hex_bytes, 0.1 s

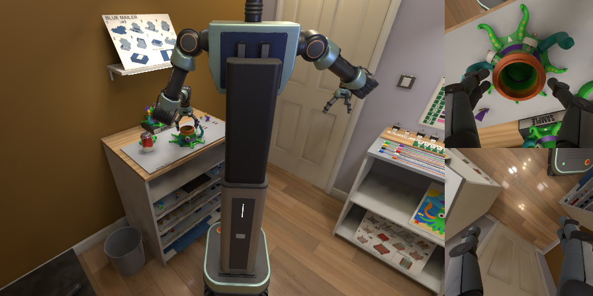R 717 547 1293, 0 100 0, -100 0 4, 126, tips 0 -75 146, 12 74 147, -12 74 147. L -217 658 1269, 0 100 1, -92 0 -40, 97, tips 0 58 145, 12 -56 146, -12 -57 147. Base. Camera 1625, 1 54 84, 100 -1 0

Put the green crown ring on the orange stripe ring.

8008008008008008000008008008008008008008008008007E984F7A480181781B3AE800800800800800800800800800800800800
